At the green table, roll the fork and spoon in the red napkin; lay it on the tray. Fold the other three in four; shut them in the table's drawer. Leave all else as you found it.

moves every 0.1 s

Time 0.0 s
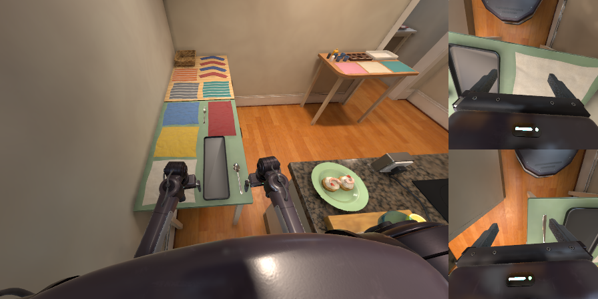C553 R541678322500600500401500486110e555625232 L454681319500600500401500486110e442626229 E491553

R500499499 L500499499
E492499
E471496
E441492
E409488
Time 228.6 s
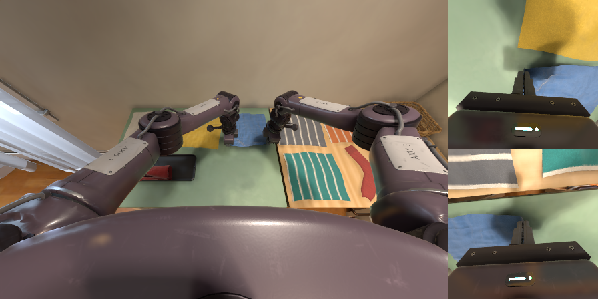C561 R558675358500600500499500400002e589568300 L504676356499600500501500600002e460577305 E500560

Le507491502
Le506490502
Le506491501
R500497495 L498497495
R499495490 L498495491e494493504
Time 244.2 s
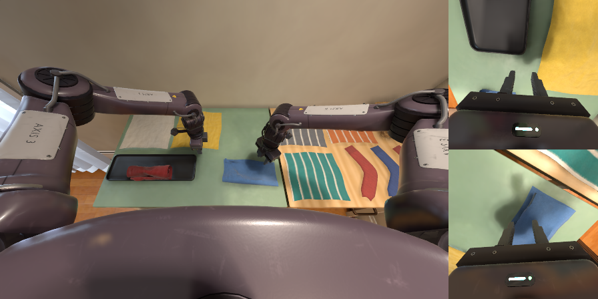C561 R546668330500600499551499414042e598557297 L468664343500600499501501600038e419553309 E500560

R490498492501487500500 L475496500e486493495
R491498494501489500503 L480496500501500500503
R494498495500493501500 L486497499
R496499497500496501500 L491498499
R499499498500498500500
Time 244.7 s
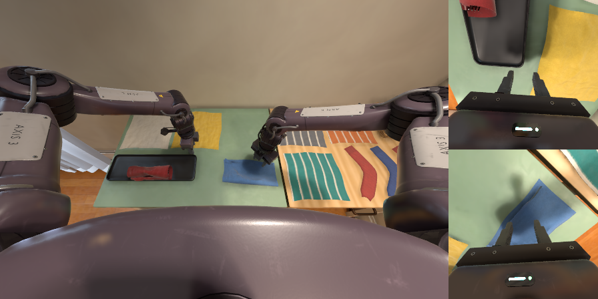C561 R542668328500600500563500423045e597556299 L460663344500600500501500600041e411551306 E500560

R500499499
L500499499
hold
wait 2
L501499500
L502500501
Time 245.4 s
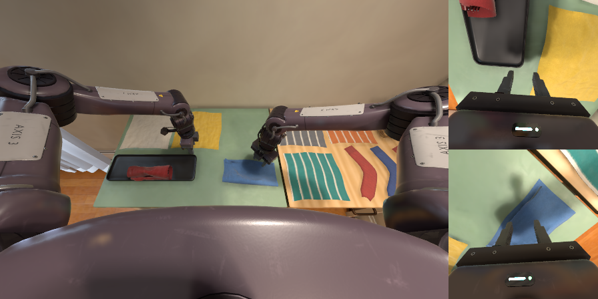C561 R542668328500600500563500423045e596556299 L460663344500600500501500600041e411550306 E500560

L501500500
hold
hold
R497500498500498500500
R493500497500496500500
R488501496500492500500
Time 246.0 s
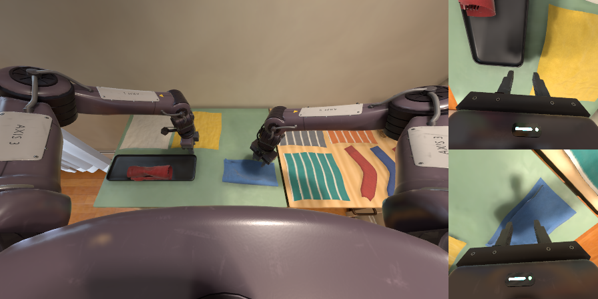C561 R541668327500600500566500425045e595556299 L460663344500600500501500600041e412551306 E500560

R483501496500489500500
R478502495501487500500
R475502494501484500500
R472503493500482499500
R471504493500482499500
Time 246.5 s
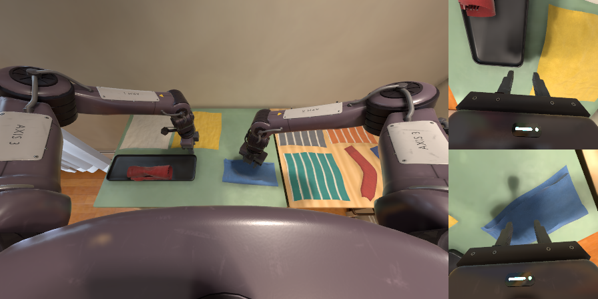C561 R528670325500600500584500446045e586558304 L460663344500600500501500600041e412551306 E500560

R471504493500482500500
R471504494500482500500
R472504494500483500500
R474505495500485500500
R477505496500488500500
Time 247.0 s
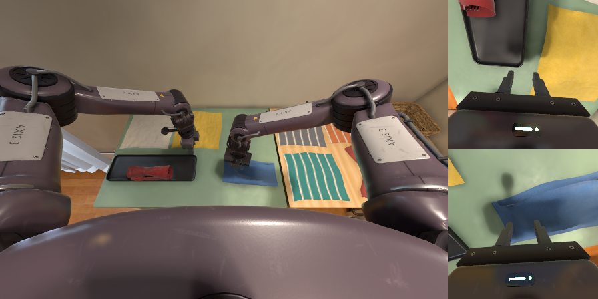C561 R513673322501600500597499476045e571560309 L460663344500600500501500600041e412551306 E500560

R481506497500490500500e477502504
R484508498500492500500
R486509500500494500500
R489510499500495500500
R493510499500497501500
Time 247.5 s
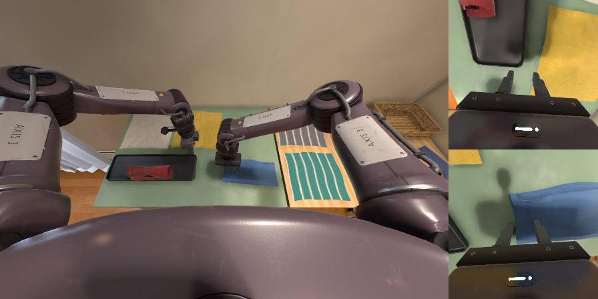C561 R504677322502600500600498491045e561562310 L460662344500600500501500600041e412550306 E500560

R497509499
R500509499
R500508499
R500506499
R501505499
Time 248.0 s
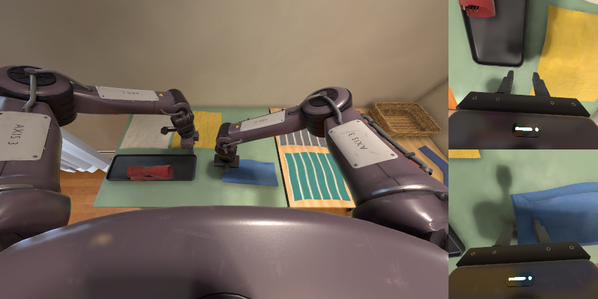C561 R503682322501600500600499492045e559566310 L460662344500600500501500600041e412550306 E500560

R501503499
R501502499500499500500
hold
hold
R502502499500500500496
R503502499500500500491
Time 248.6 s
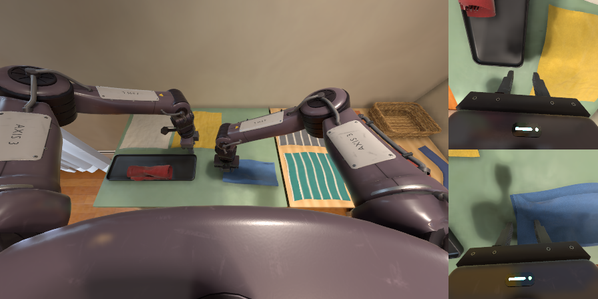C561 R503682322501600500600498492045e558566310 L460663344500600500501500600041e412550306 E500560

R504502499
R506502499500500501486
R506502498
R504502498500500501495
R505502498
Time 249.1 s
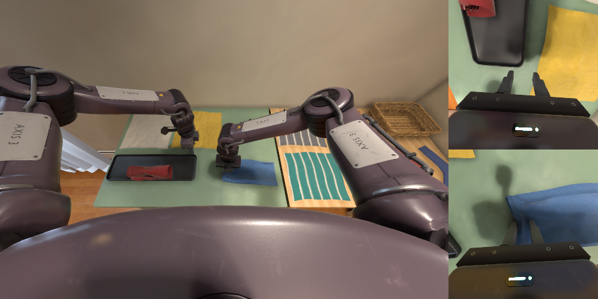C561 R504682322501600500600499492026e560566310 L460663344500600500501500600041e412550306 E500560

R504502498500500500494
R505502498
R504502499
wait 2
R503502498
hold
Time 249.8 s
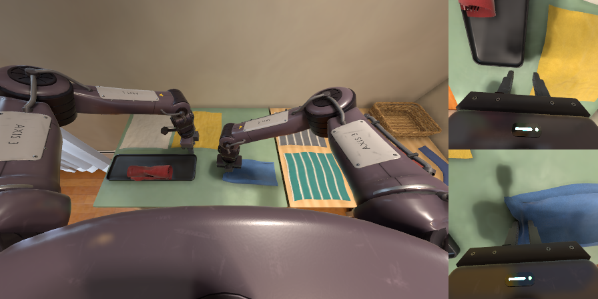C561 R506682322501600500600499492020e561565310 L460662344500600500501500600041e412550306 E500560

R503502498500500500496
hold
R504502498500500500490
R505502498
R505502498500500500490
R504502499500500500497
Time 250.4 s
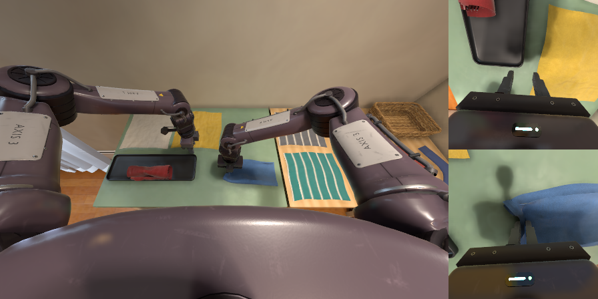C561 R506682322501600500600499492007e562565310 L460662344500600500501500600041e412550306 E500560

R504502499500500500495
R505502499
R505502498
hold
R504501498
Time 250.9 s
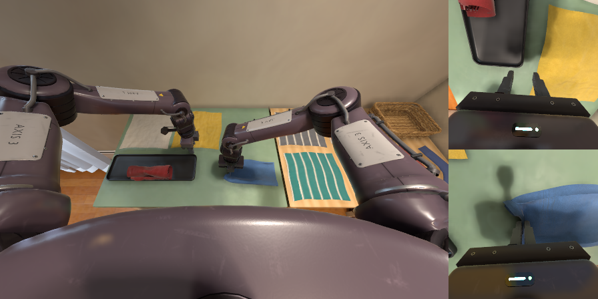C561 R507682322501600500600499492005e563565310 L460662344500600500501500600041e412550306 E500560

R506498498500500500490
R509492498
R513484499
R517479499
R518478497
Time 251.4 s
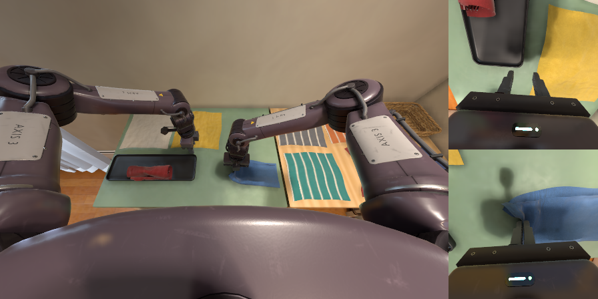C561 R514675321500600500600500492004e570560309 L460662344500600500501500600041e412550306 E500560

R519479497500500501500
R519481498501500503500e525483495
R520482498501500504500
R521483497502500505500
R521484497503501507500
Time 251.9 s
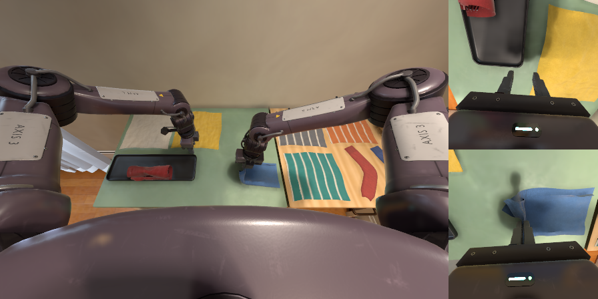C561 R525665320493600503599507492004e585552305 L460663344500600500501500600041e412550306 E500560

R520485498504501508500e542497478
R519486498504500507500e540501476
R514489498503500506500e529500480
R508493499502500504500e518500487
R503497499501500502500e507499495
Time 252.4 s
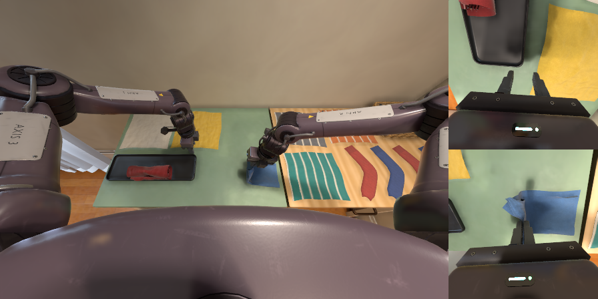C561 R532659320483598509598518492004e603550294 L460662344500600500501500600041e411550306 E500560

Re501499500
hold
hold
hold
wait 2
R501500499
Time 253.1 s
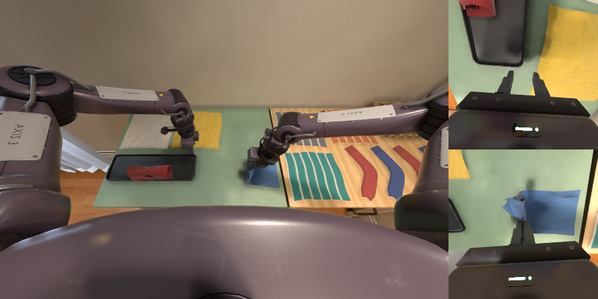C561 R532659320482598509598518492004e604550294 L460662344500600500501500600041e412550306 E500560

hold
hold
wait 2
R504503497501499503500
R510507494503498507500
R517511491504498511500e532517465
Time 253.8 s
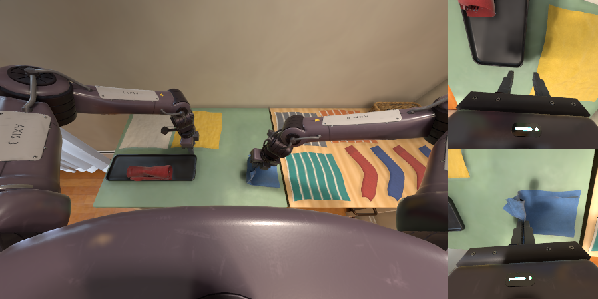C561 R535661318478597510597523494004e609551289 L460662344500600500501500600041e412550306 E500560

R521514490504498514500e535520456
R523516491504498514500e529518456
R522516494503498513500
R518515497502499512500
R515513499501500510500
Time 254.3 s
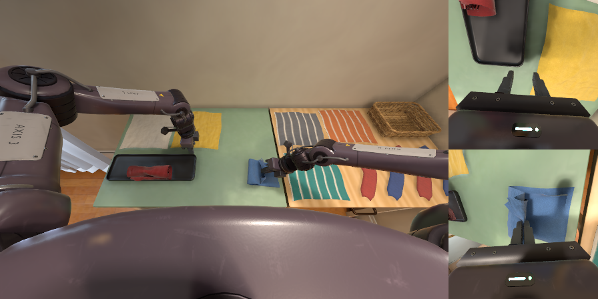C561 R546670315454588514589546499004e621559269 L460662344500600500501500600041e411551306 E500560

R514512499500500509500
R513512499500500508500
R512511498500500507500
R510509498500500506500
R508507499500500504500
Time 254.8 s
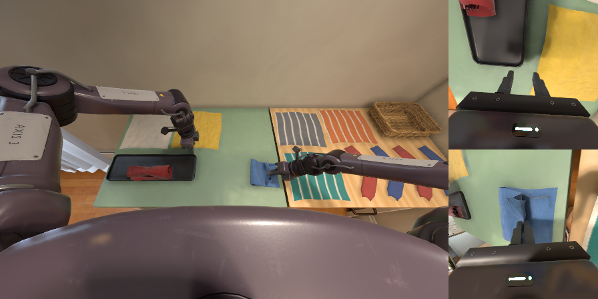C561 R553677315442580514581559499004e623562266 L460663344500600500501500600041e411550306 E500560

R507506499500500503500
R506505499
R504503499500500501500
R501501499500500501500
hold
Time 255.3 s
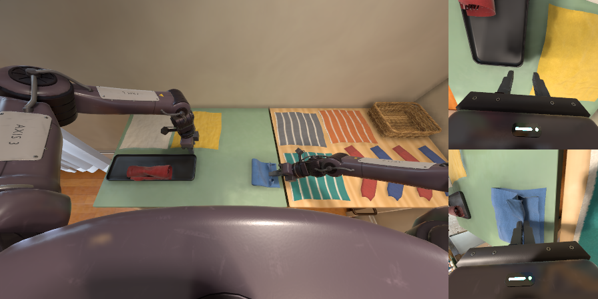C561 R556679315439578514579562499004e623563265 L460663344500600500501500600041e411550306 E500560

hold
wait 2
R499498500
R498498500
hold
hold
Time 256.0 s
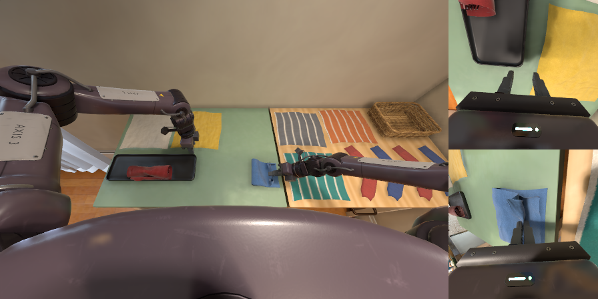C561 R556679315439578514579562499004e623563266 L460663344500600500501500600041e411550306 E500560

hold
R501499499500500498517
R504498499500500496518
R506499499500500495500
R507500499500500495520
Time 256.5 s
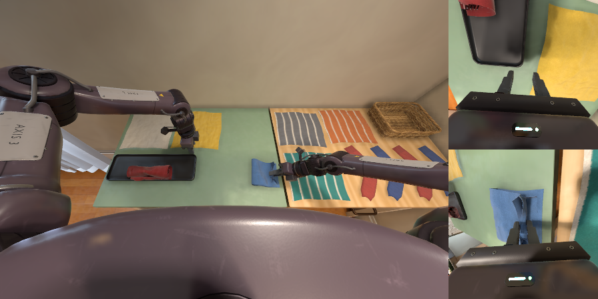C561 R558679315444581514582557499022e623562265 L460663344500600500501500600041e411550306 E500560

R508500499500500494500
R510500499499500493500
R510500499499499493500
R510501499499499493503
R509500499499499493500
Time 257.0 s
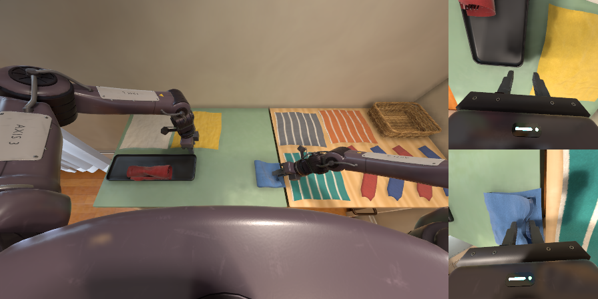C561 R564679315454588512589546499026e623560265 L460663344500600500501500600041e411550306 E500560

R509501499498499492500
R509500499498500491500
R508498500498500491500
R506496499498499491500
R504495499498499491500
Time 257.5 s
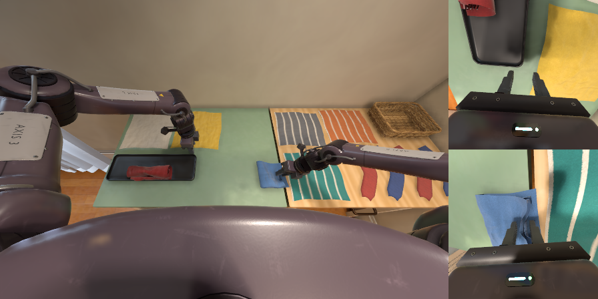C561 R568679315469595508595531499026e622559267 L460663344500600500501500600041e411550306 E500560

R503493499498499491500
R502489499498499492500
R501486499497499492500
R500484499497499492500
R500483499497500492500
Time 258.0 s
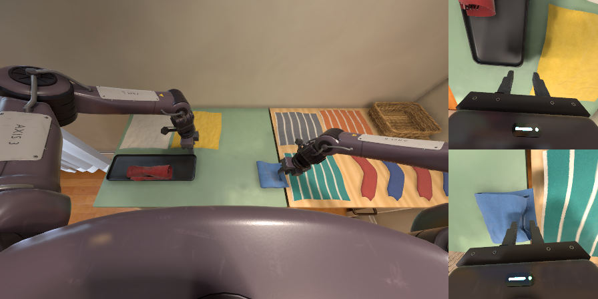C561 R570672315484599503599516499026e621556271 L460663344500600500501500600041e411550306 E500560

R500484500497500493500
R499488499498500496500
R500492499499500497500
R500495499
hold
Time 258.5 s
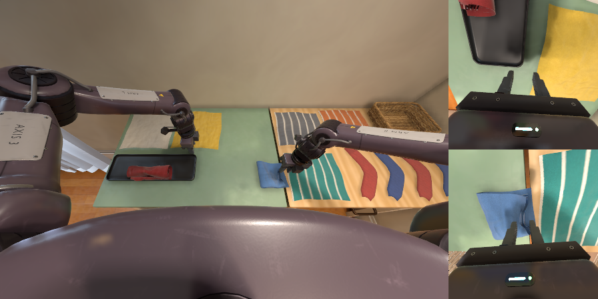C561 R570667315491600500600509499026e620554273 L460663344500600500501500600041e411550306 E500560

hold
R498499500500501500500
R496499501500502500500 L498500500
R492500502500503500500 L496500500
R488500503499505500503 L494500501
R485499505499507500500 L493500502
